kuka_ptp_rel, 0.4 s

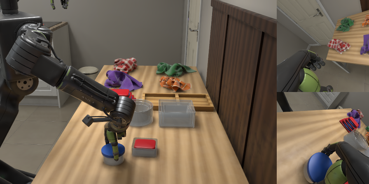R joints 78 118 -114 92 136 -66 -119, 138 -538 43, 1 0 -100, 35 94 0, 80, tips 15 -1 124, 23 95 126, 6 94 125, -10 42 56, -22 42 51. L joints 118 75 -69 107 91 -102 32, 396 370 446, 0 0 -100, -100 0 0, 55, tips 15 -12 124, 21 -82 126, 4 -82 125, -12 -83 122, -27 -84 109. Torso joints 428. Base. Camera -322 -1259 591, 58 73 -37, 78 -62 0

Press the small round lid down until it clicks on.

R: PTP_REL {A1 -1.55, A2 1.02, A3 4.23, A4 1.00, A5 -0.67, A6 -2.88, A7 3.07}
R: GRIP(63.0)
R: SET_thumb({thumb_x -0.1, thumb_y 11.5, thumb_z -0.2})
R: SET_index({index_x -0.1, index_y -9.9, index_z -0.2})
R: SET_middle({middle_x -0.1, middle_y -12.0, middle_z 0.0})
R: SET_ring({ring_x 0.3, ring_y -1.6, ring_z 9.9})
R: SET_little({little_x 0.7, little_y -3.1, little_z 9.1})
